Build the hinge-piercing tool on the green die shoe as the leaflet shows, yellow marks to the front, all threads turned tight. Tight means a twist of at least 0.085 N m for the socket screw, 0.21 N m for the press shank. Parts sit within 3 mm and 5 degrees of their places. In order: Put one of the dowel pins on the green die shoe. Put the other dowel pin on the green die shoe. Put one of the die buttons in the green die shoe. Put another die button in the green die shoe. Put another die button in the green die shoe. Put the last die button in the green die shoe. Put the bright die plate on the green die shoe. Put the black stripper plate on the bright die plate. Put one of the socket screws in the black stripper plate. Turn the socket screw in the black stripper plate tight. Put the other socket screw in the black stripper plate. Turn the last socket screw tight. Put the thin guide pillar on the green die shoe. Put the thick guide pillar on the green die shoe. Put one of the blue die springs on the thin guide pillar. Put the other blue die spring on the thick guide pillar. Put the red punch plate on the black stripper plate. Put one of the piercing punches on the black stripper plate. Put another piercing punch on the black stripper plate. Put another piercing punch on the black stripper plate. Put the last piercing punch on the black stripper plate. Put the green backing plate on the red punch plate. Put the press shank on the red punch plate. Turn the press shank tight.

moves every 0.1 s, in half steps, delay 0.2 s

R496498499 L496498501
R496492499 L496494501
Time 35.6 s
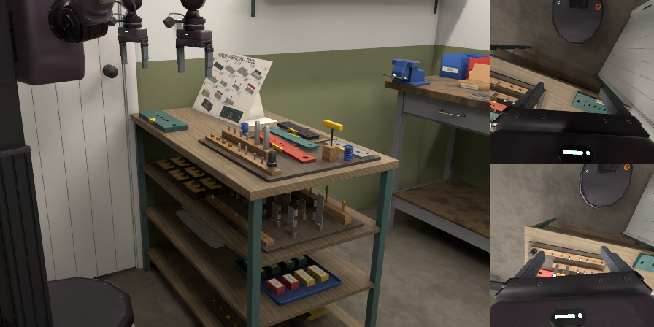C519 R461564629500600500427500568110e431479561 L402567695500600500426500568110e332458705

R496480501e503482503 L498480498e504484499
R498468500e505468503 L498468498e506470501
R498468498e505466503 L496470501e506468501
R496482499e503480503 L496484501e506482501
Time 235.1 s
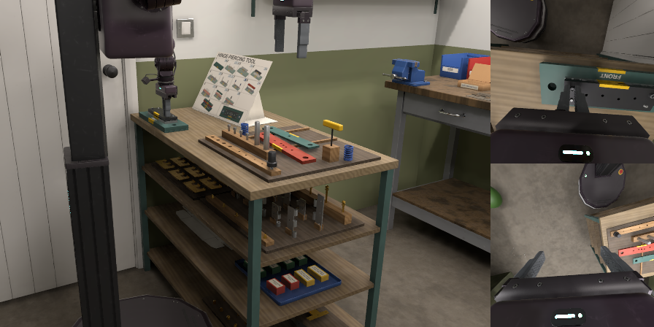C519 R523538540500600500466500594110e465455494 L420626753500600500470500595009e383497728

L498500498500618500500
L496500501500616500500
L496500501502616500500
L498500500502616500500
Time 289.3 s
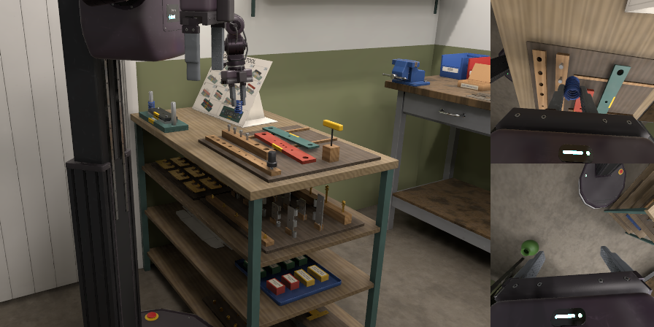C519 R480537465500600500527500596110e407454460 L488604711509599489576500565030e429483695

L393486562500424500500e462462470
L394484563500426500500e484454477
L394484563500428500500e496456482
L394484563500428502500e506462488
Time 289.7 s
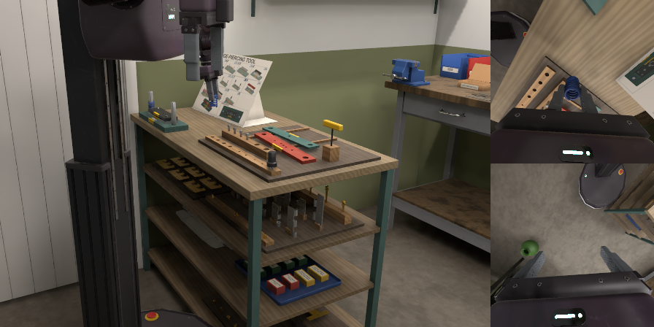C519 R480538465500600500527500596110e407454460 L465601725514599496526500597030e419477688

L395484561500432502500e511472495
L406486556502440500500e503488497
L422488547502452500500
L446490531500466500500
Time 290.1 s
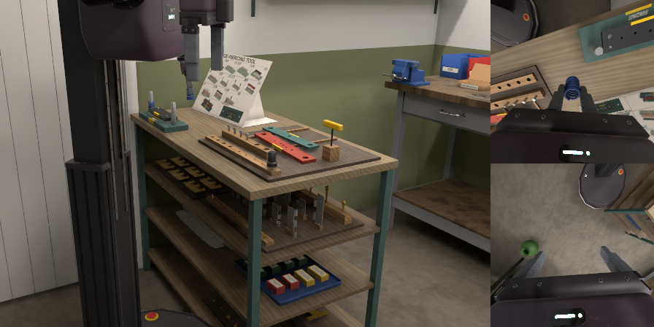C519 R480537465500600500527500596110e407454460 L442597739513599503474500596030e420471686

L463494519500478500500
L483496508
L496498501
L500498498500500502500
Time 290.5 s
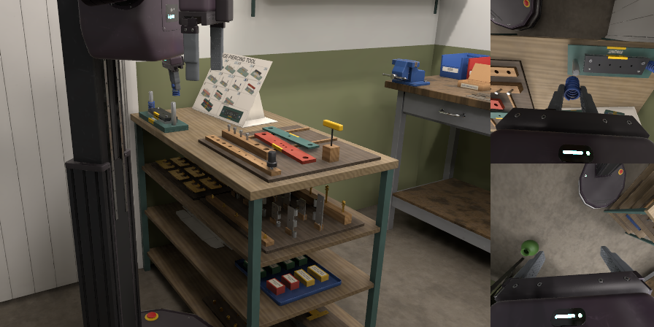C519 R480537465500600500527500596110e407454460 L431596745513599507452500588030e418473685

hold
L500500500
L496510499
L489520498
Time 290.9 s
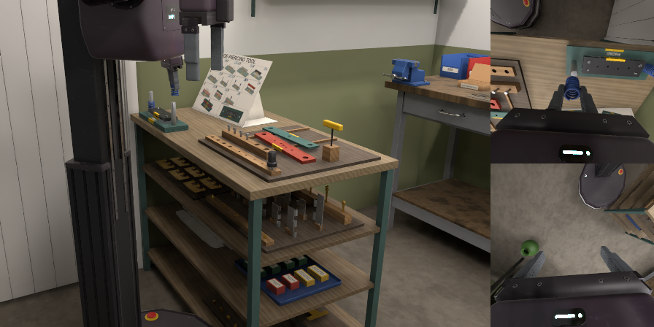C519 R480537465500600500527500596110e407454460 L431596745512599507452500588030e418473685

L487526499
L490526500
L494522499
L498522498
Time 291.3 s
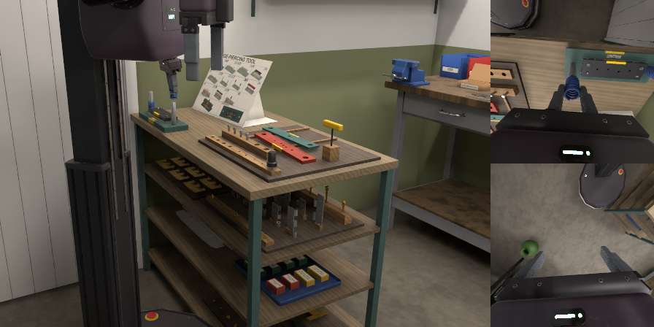C519 R480537465500600500527500596110e407454460 L429601745512599507452500588030e417477687

L500534498
L500552498
L500564498
L500566500
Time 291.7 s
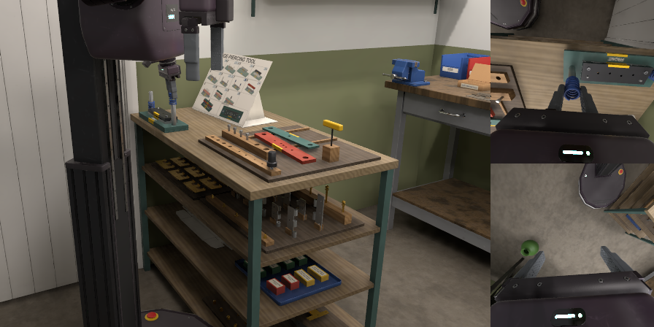C519 R480538465500600500527500596110e407454460 L429608745512599507452500588030e417484689

L500558500e492558502
L498548500e483558496
L498534498e486548493
L498520498
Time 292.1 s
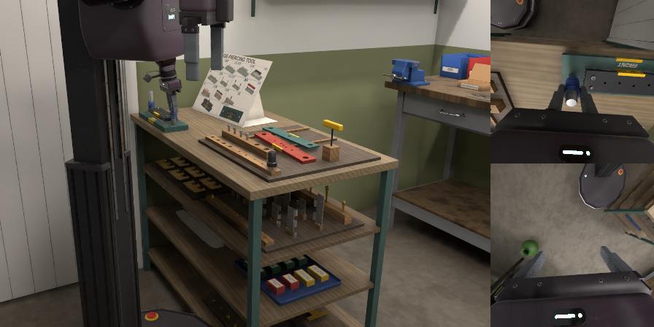C519 R480538465500600500527500596110e407454460 L429622745512599507452500588030e416497690

L500508498
L500502498
hold
hold
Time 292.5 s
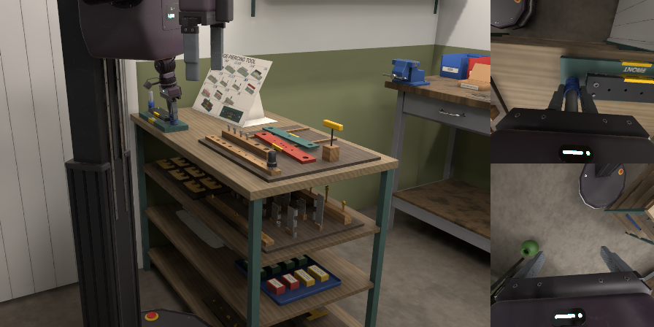C519 R480538464500600500527500596110e407454460 L428626745512599507452500588030e415500689

L500502498500500498516
hold
hold
hold
hold
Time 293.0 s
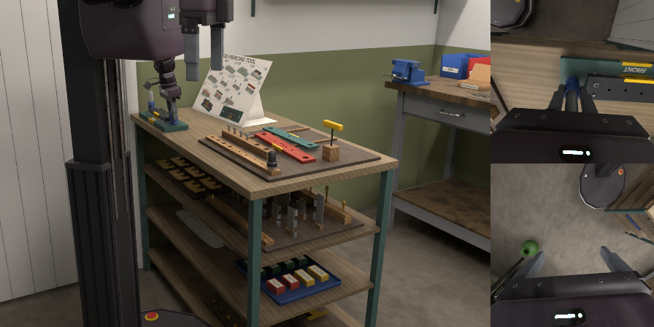C519 R480538465500600500527500596110e407454460 L428626745513599507452500588029e415500689

hold
L500490500
L500472500
L498450498
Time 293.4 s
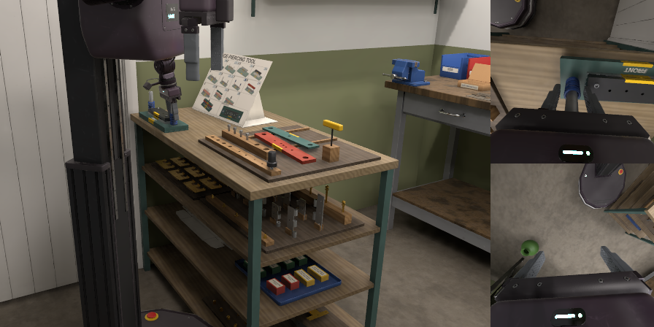C519 R480537465500600500527500596110e407454460 L429626745513599507452500588046e415500689

L497430497
L500420498
L500424498
L502438498
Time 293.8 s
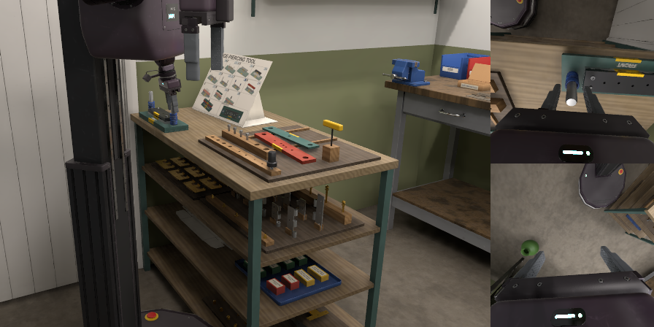C519 R480537465500600500527500596110e407454460 L428612745512599507452500588046e413488687

L502458500
L500478500
L498492500
hold
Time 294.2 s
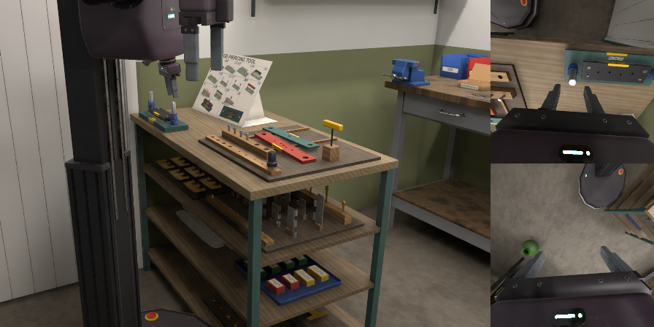C519 R480538464500600500527500596110e407454460 L429602745512599507452500588046e412481684

hold
hold
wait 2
L503500497
L505500497
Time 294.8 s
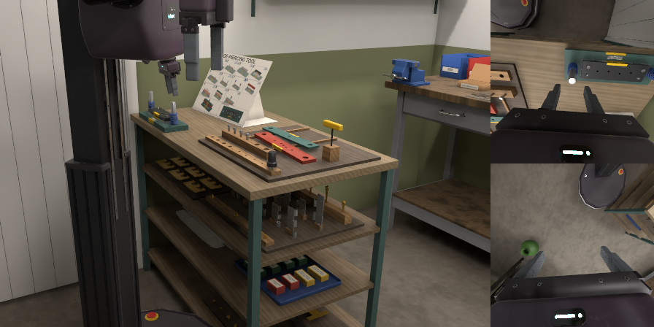C519 R480537465500600500527500596110e407454460 L429602745513599507452500588046e412481684

hold
L500500500
hold
hold
B500501503
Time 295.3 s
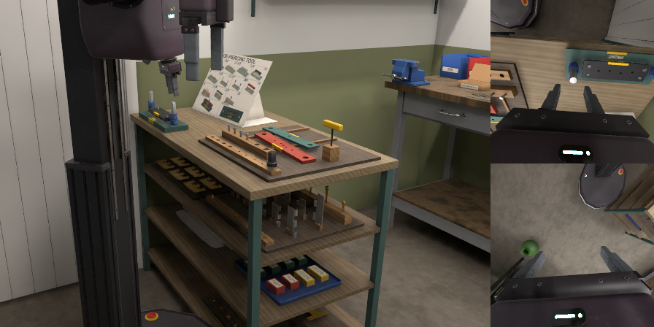C519 R480537465500600500527500596110e407454460 L429602745513599507452500588046e412481684

B499502514
B497504529
B495507544
B494509556
B493510564
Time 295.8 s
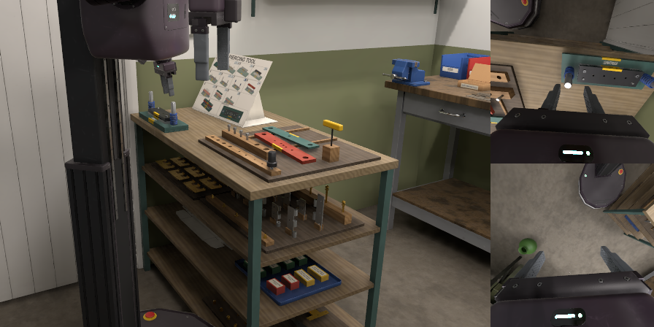C519 R487538469500600500521500598110e416454461 L419602746512599508447500585046e403481685

B492511568
B492511568
B493510564
B494508555
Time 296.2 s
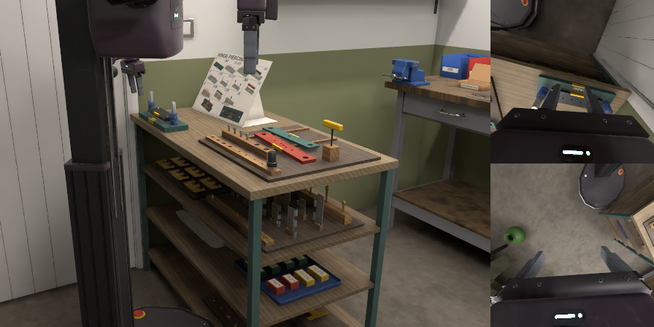C519 R504537490500600500502500600110e438454467 L383602747510599510431500572046e379481684

B495506543
B497504529
B499502514
hold
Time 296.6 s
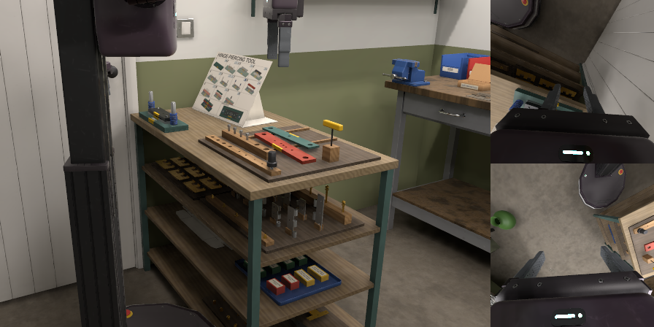C519 R515537507500600500486500599110e451453473 L355602743509599511420500561046e363481680

hold
hold
hold
hold
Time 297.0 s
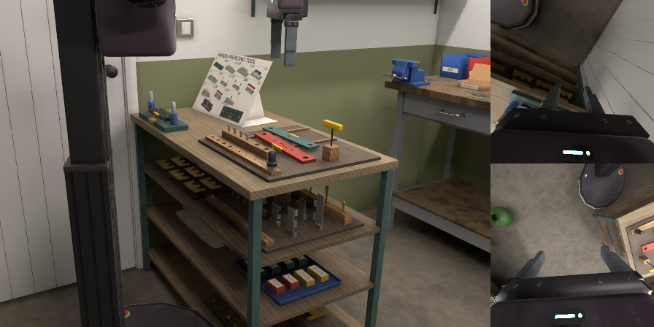C519 R516538508500600500485500599110e452454473 L353602742509599512420500560046e363481680

L519502492500506500531e505488503
L543504480500514502500e512472506
L572504467501524504500e525458521
L599506457501530504500e546442539
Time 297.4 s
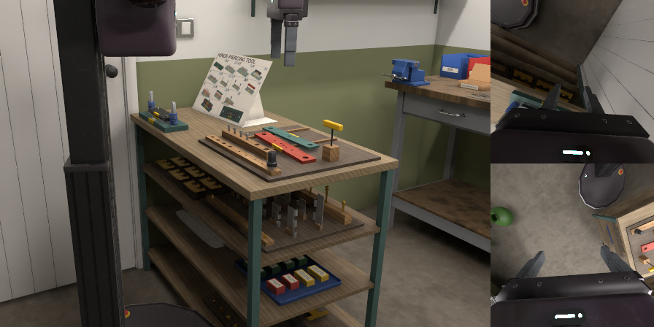C519 R516537508500600500485500599110e452454473 L358603740509599511423500564046e364478680

L614510451501534504500e566442557
L617512448501536504500e576454563
L615512447501536504500e560472548
L615512449501536504500
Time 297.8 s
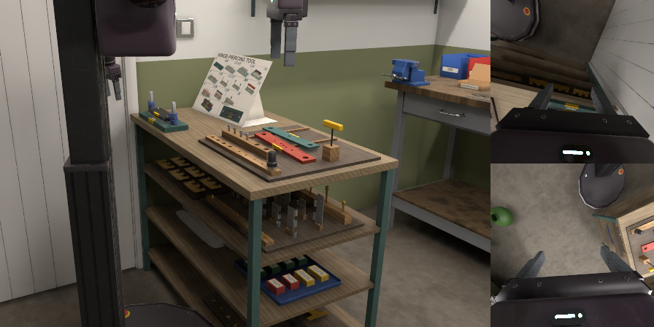C519 R516538508500600500485500599110e452454473 L378604732508599510439497579077e377467692

L614510449501536504500
L614510449501536504500
L614510449501536504500
L614510449499536504500
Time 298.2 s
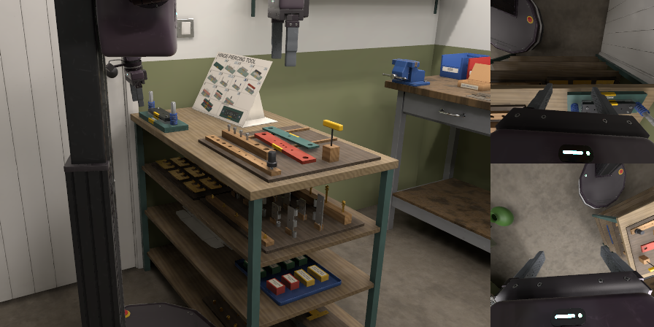C519 R516538508500600500485500599110e452454473 L404607720507599509463495593077e385466699

L615512449499536504500
L614512451501536504500e537550543
L614510451501536504500e541560544
L614508451501536504500e553568545
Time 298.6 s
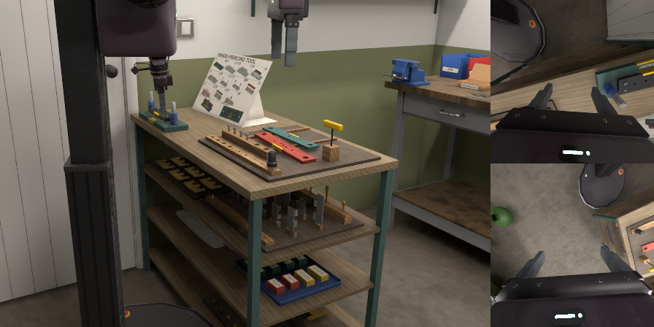C519 R516538508500600500485500599110e452454473 L430610709505600507490494599077e393474708

L614510449501536504500
L614512449501536504500
L615510449501536504500
L614510449501536504500
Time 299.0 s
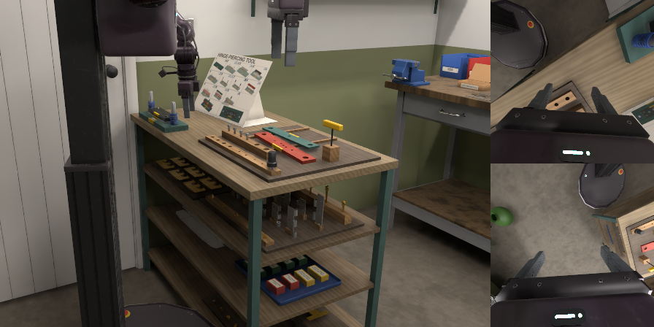C519 R516538508500600500485500599110e452454473 L455612699504600506518493598077e408490717

L614510451501536504500
L614510449501536504500
L614508449501536504500
L614508449501536504500e621552472
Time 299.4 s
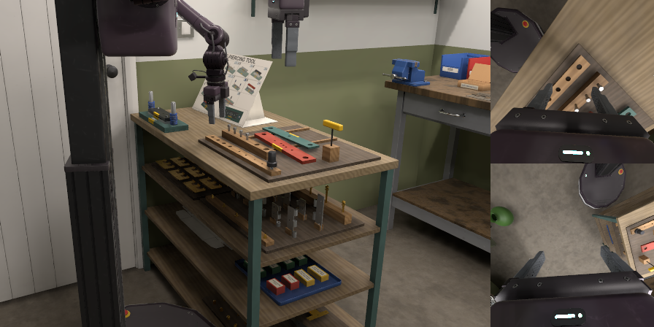C519 R517538508500600500485500599110e452454473 L481615688503600505545494589077e430508719

L614510449501536504500e624538461
L614510451503536503500
L612510450503536503500
L608508451501536504500
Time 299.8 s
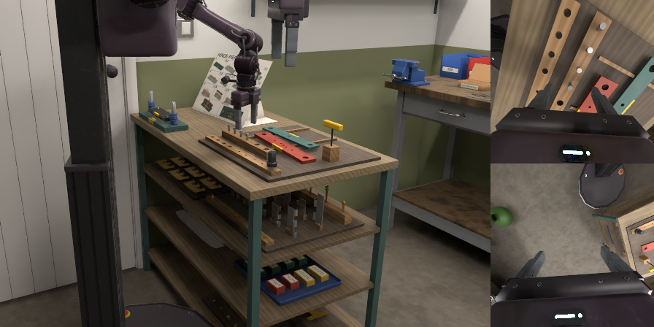C519 R517538508500600500485500599110e451454473 L507617677501600506568495573077e456518712

L597508457501532504500
L578508466500526502500
L548514479500516500500
L522520491
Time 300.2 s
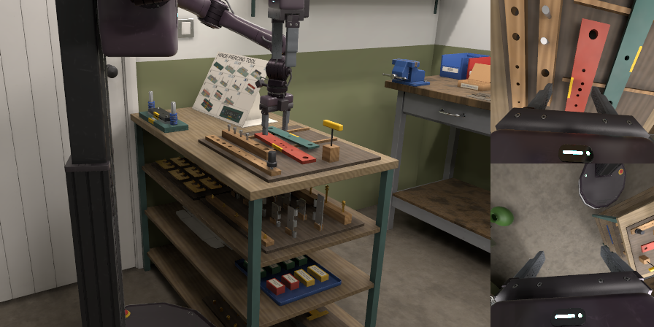C519 R517538508500600500485500599110e451454473 L531620667499600506585498553077e475522697

L504514499502502500500
L498504502
L498500502500500498500
hold
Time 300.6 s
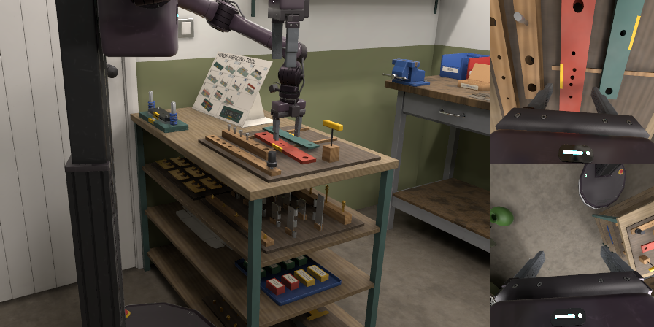C519 R516538508500600500485500599110e451454473 L535623665498600507587498549077e478524694

L498498500
hold
L498498500
hold
L496498501
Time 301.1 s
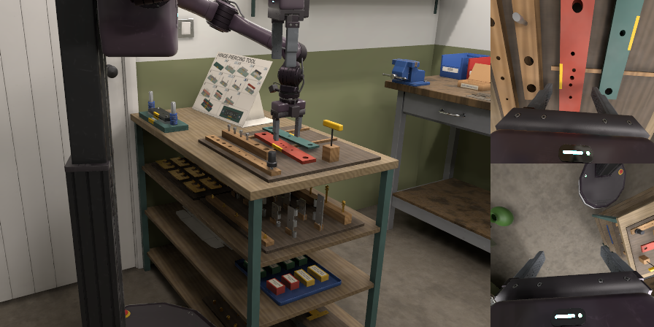C519 R517538508500600500485500599110e451454473 L536623665499600507587497549077e478524694

hold
hold
L497512503498498502500
L495526505497498505500
L495534503
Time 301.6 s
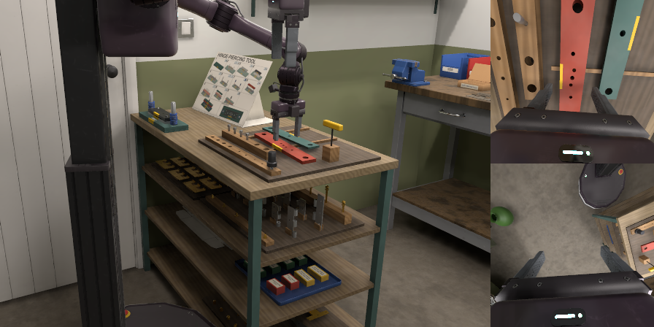C519 R516538508500600500485500599110e451454473 L535624665498600507587498549077e478524694

L497536503498498502500
L497530503
L494520501
L496510501
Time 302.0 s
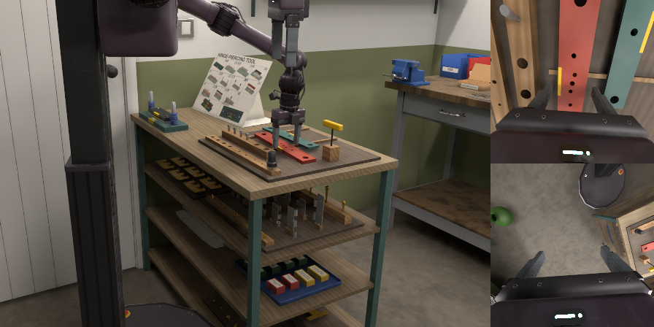C519 R517538508500600500485500599110e451454473 L535631665496600505586501550077e479527691

hold
hold
L498498502500500500460
L498498502500500500460
L498498500500500500460
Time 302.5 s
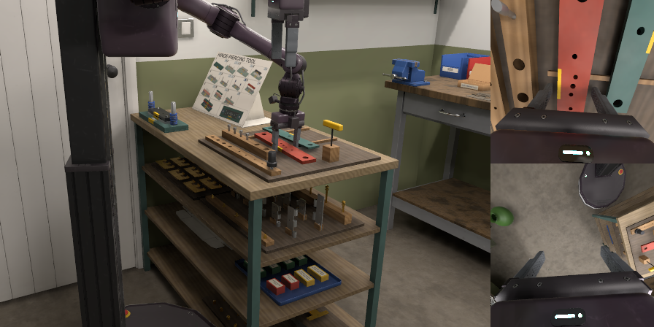C519 R517538508500600500485500599110e451454473 L535633666496600505586501550077e479528690

hold
L498498500500500500460
L498498500500500500460
L498496500500500500490
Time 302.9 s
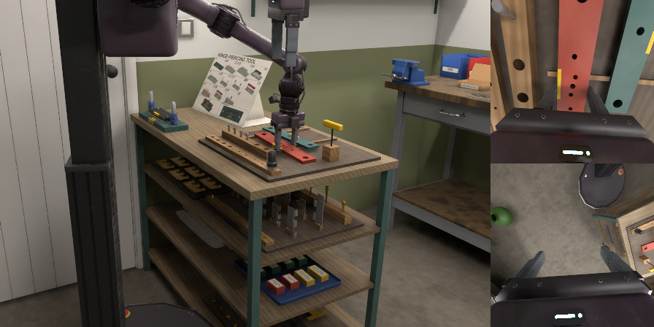C519 R517538508500600500485500599110e451454473 L535633666496600505586501550056e479528690

L498486500500500500490
L497472503500500500490
L494446508
L487426513e489464531
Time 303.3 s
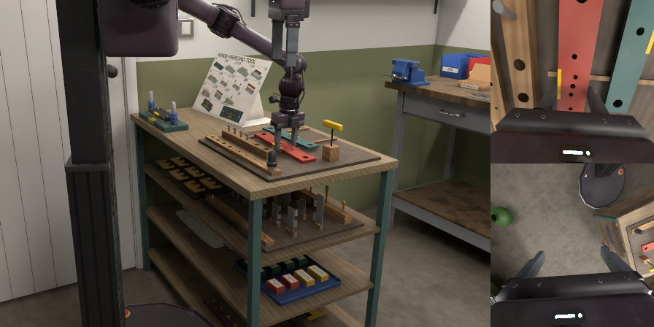C519 R517538508500600500485500599110e451454473 L535632666495600505586502550056e479528691

L464430531500500500500e473462545
L446438551e455468553
L432456569500500500500e437476558
L427472576e431474555
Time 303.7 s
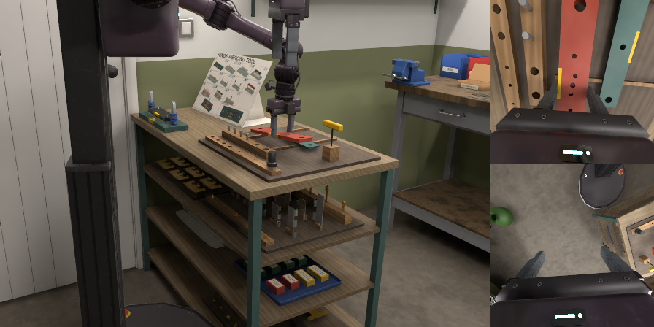C519 R517538508500600500485500599110e451454473 L528619672496600505586501550056e471521702

L422482581e425472550
L426478579e425472542
L423478575500500500500e422468536
L420478574e421466531
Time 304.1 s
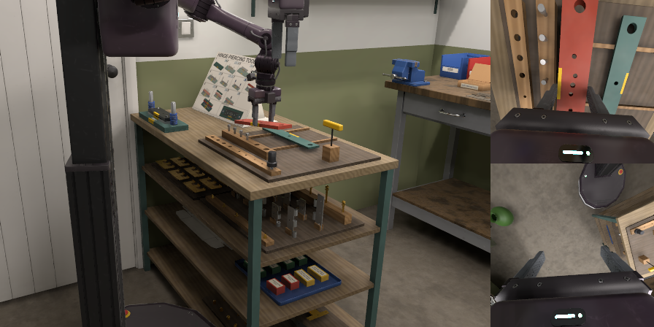C519 R517537509500600500485500599110e451454473 L512616690497600504587501550056e453515714

L420476574500498500500e423468522
L422476573e427470515
L420478574e428466510
L418478570
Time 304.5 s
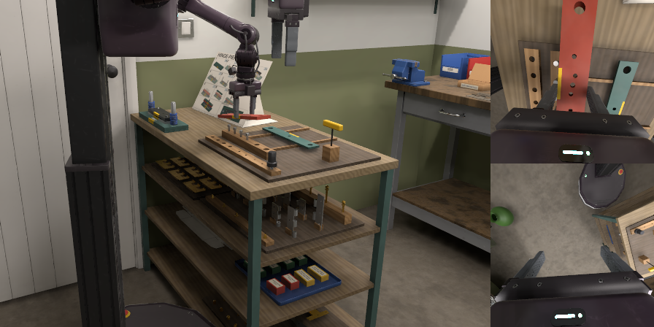C519 R516537509500600500485500599110e451454473 L495613707498600502587501550056e434507719

L417476568
L414476565
L412478563
L412476563500498500500
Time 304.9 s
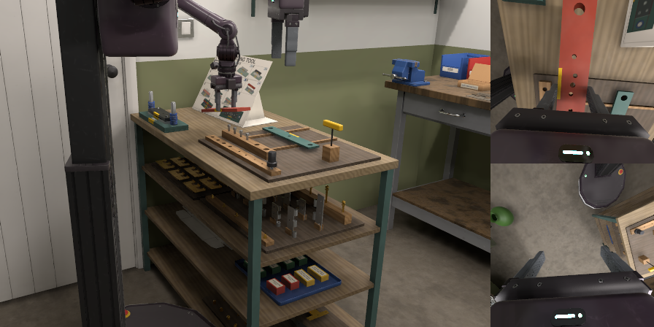C519 R517537509500600500485500599110e451454473 L477610723498600502587501550056e417499720

L412476563
L410476562
L408478556
L408486556500500498500e457476481
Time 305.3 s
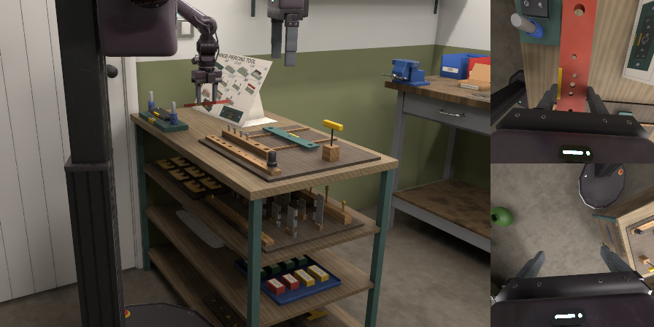C519 R516537509500600500485500599110e451454473 L457608737498600501587501550055e404490716

L406476554
L403470553
L405470551
L404476549500498502500
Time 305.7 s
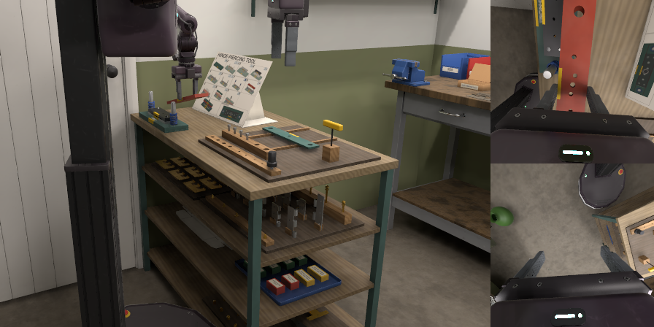C519 R516537509500600500485500599110e451454473 L437605750500600500587500549056e396485712

L405486551
L403478551
L406472548
L414474546502498500500e494506499
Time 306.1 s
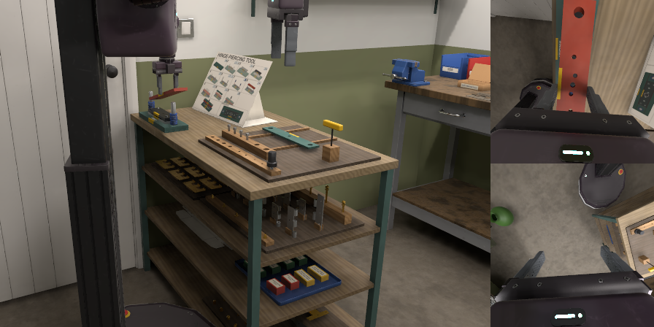C519 R516537509500600500485500599110e452454473 L416603761500600499587501550056e393482710

L426492535e504516507
L433516538e513520511
L467534518500500500460e515526513
L492526508500500500460
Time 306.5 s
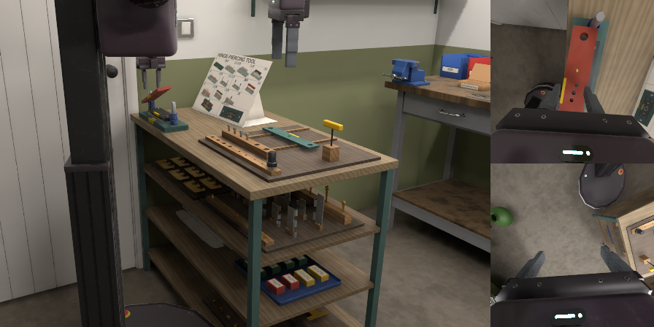C519 R516538508500600500485500599110e452454473 L400602770500600500586500550046e394484711

L500508500500500500460
hold
L498496492500500500468
hold
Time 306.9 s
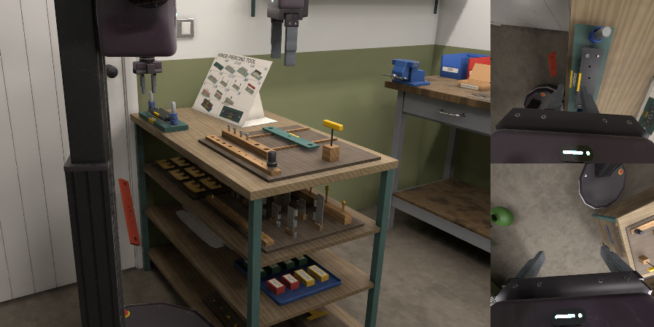C519 R517538509500600500485500599110e452454474 L400606771500600499586500550018e395486712

hold
hold
hold
L504496483500490500540
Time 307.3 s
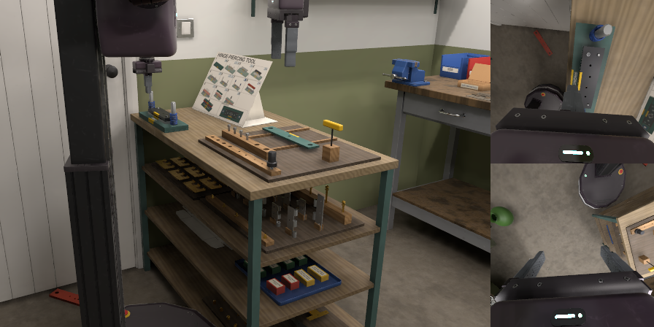C519 R516538508500600500485500599110e452454473 L399606771500600499586500550000e395486712

L511494460500480500540
L520492436502466500540
L526490418500456500540
L526492418500456500540
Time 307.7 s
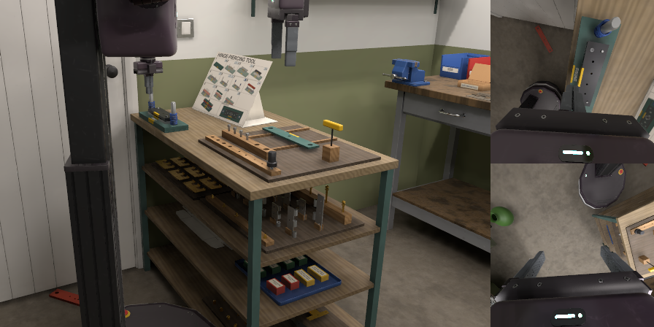C519 R516538509500600500485500599110e452454473 L402605763500600500578500563016e390483708

L525494431500460500540
L515496451500472500539
L509496469500482500500
L505498485
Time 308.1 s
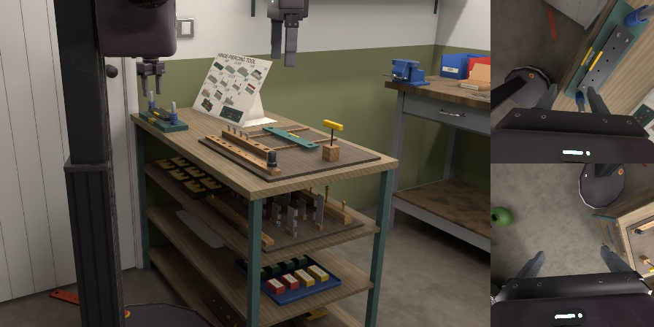C519 R516538508500600500485500599110e452454473 L408604748500600501557500583074e382480702

hold
L498498498
hold
hold
hold
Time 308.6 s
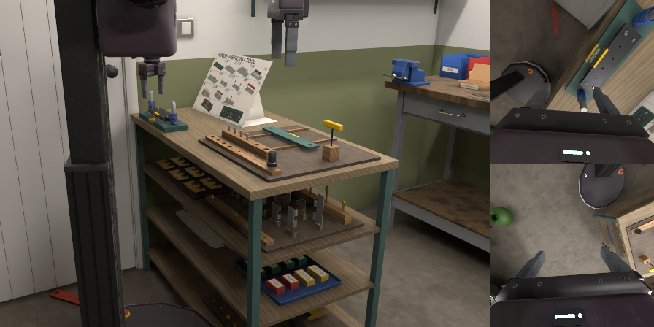C519 R516538508500600500485500599110e452454474 L408604747500600500553500585084e381480702

hold
L497500497
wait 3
B497501501
B490503503
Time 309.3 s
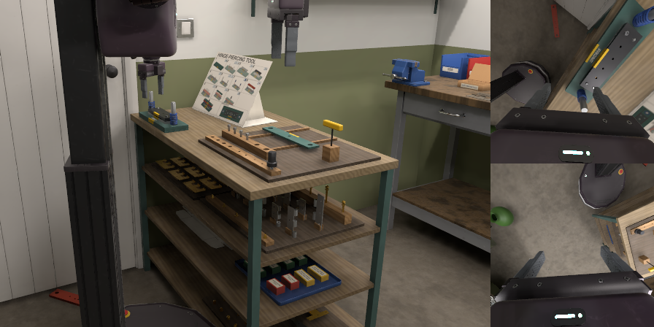C519 R516538508500600500485500599110e452454474 L408604746500600500553500585084e381480702

B478505506
B467507508
B457510511
B449512513
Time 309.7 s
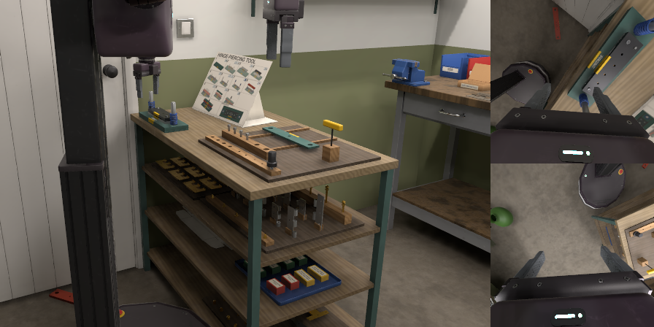C519 R510538511499600500483500599110e444454474 L398604747499600500552500585084e370480701

B443513515
B440513516
B439514517
B440514516
